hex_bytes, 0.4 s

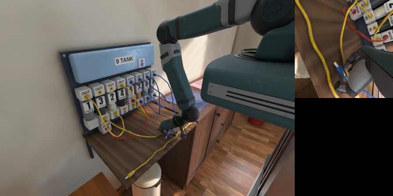R 105 543 610, 15 95 28, -89 0 45, 10, tips 18 29 106, 18 65 108, 6 43 75. Camera 550, -1 45 89, 100 2 0

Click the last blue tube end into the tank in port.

819803837800800800E3B800800800800800800800800800
